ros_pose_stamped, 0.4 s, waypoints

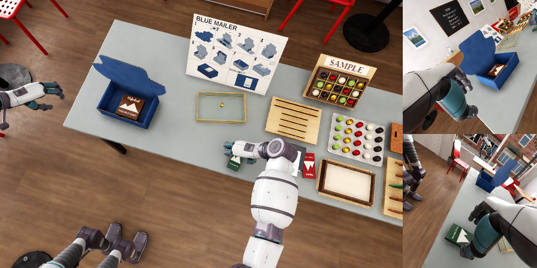R 641 -532 875, -1 0 -100, 14 99 -1, 75, tips 22 10 153, 30 105 155, 6 106 154. L 622 287 970, 22 -13 -97, -84 48 -26, 45, tips 22 -25 153, 30 -90 154, 6 -91 154. Base. Camera 377 -411 1936, 29 6 -96, 29 -96 2
right_pose: {position: {x: 0.6405, y: -0.5317, z: 0.8747}, orientation: {x: -0.071, y: -0.997, z: 0.003, w: 0.006}}
right_gripper: {position: 0.0747}
right_thumb: {thumb_x: 0.0216, thumb_y: 0.0104, thumb_z: 0.1535}
right_index: {index_x: 0.0298, index_y: 0.1054, index_z: 0.1547}
right_middle: {middle_x: 0.0058, middle_y: 0.1055, middle_z: 0.1543}
left_pose: {position: {x: 0.6222, y: 0.2875, z: 0.9705}, orientation: {x: -0.496, y: 0.858, z: -0.112, w: 0.066}}
left_gripper: {position: 0.0452}
left_thumb: {thumb_x: 0.0216, thumb_y: -0.0250, thumb_z: 0.1531}
left_index: {index_x: 0.0300, index_y: -0.0903, index_z: 0.1541}
left_middle: {middle_x: 0.0059, middle_y: -0.0910, middle_z: 0.1543}
base: {forward: 0.0000, left: 0.0000, turn_left: 0.000}

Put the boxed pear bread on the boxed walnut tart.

right_pose: {position: {x: 0.6422, y: -0.5330, z: 0.8216}, orientation: {x: -0.071, y: -0.997, z: 0.001, w: 0.002}}
right_gripper: {position: 0.0749}
right_thumb: {thumb_x: 0.0217, thumb_y: 0.0100, thumb_z: 0.1535}
right_index: {index_x: 0.0298, index_y: 0.1056, index_z: 0.1547}
right_middle: {middle_x: 0.0058, middle_y: 0.1053, middle_z: 0.1542}
left_pose: {position: {x: 0.6223, y: 0.2873, z: 0.9709}, orientation: {x: -0.496, y: 0.858, z: -0.112, w: 0.066}}
left_gripper: {position: 0.0449}
left_thumb: {thumb_x: 0.0217, thumb_y: -0.0248, thumb_z: 0.1531}
left_index: {index_x: 0.0301, index_y: -0.0899, index_z: 0.1540}
